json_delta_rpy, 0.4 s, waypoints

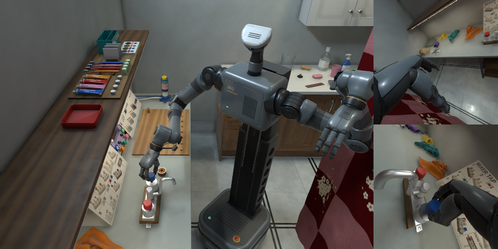R 561 -194 138, 2 1 -100, 100 4 2, 32, tips 17 23 123, 26 72 125, 6 71 124, -14 43 56. L 266 441 545, 0 0 -100, -100 0 0, 96, tips 17 13 122, 29 -106 123, 6 -107 125, -18 -107 121. Base. Camera 1124 593 1158, -58 -56 -60, -69 72 0

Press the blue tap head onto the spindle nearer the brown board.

{"right": {"position": {"x": 0.1, "y": 0.2, "z": -12.5}, "grip": 0.18, "thumb": {"thumb_x": 4.4, "thumb_y": 32.5, "thumb_z": -11.1}, "index": {"index_x": -2.0, "index_y": -19.1, "index_z": -5.8}, "middle": {"middle_x": 0.0, "middle_y": -15.0, "middle_z": -5.1}, "ring": {"ring_x": 0.1, "ring_y": 0.0, "ring_z": -0.1}}, "left": {"position": {"x": -0.1, "y": 0.1, "z": 0.0}}}
